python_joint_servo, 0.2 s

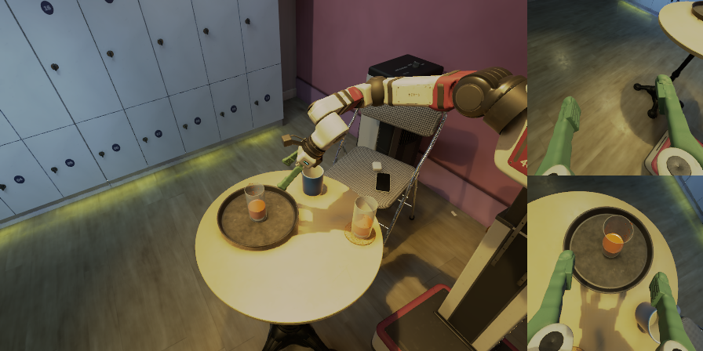R joints 3 71 104 -140 73 55, 436 -486 998, 50 -39 -77, -62 -79 0, 100. L joints 4 39 70 -79 56 -64, 479 296 920, 61 -62 -49, -56 -78 28, 100. Torso joints 825. Camera 785 139 1620, -31 -69 -66, -88 47 -8
right.servo_j([0.046, 1.236, 1.812, -2.435, 1.272, 0.958])
right.gripper.move(0.100)
left.servo_j([0.076, 0.673, 1.230, -1.381, 0.973, -1.117])
left.gripper.move(0.100)
torso.move(0.825)

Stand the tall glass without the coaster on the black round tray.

right.servo_j([0.038, 1.265, 1.842, -2.411, 1.285, 0.986])
left.servo_j([0.076, 0.673, 1.231, -1.383, 0.972, -1.115])
